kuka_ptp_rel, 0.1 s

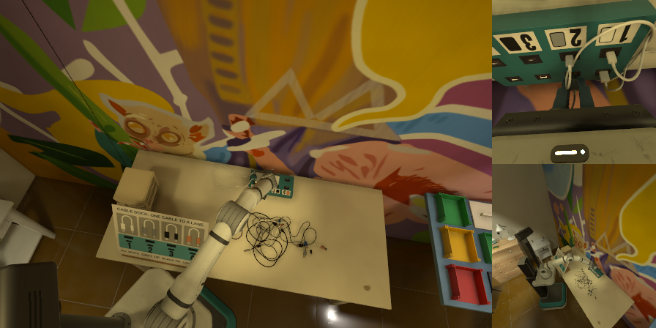R joints -5 66 67 43 20 -62, 846 118 805, 50 28 -82, -49 87 0, 14. Torso joints 511. Base. Camera 173 -166 2194, 41 26 -87, 62 -78 6

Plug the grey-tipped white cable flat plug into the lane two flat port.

GRIP(0.0)
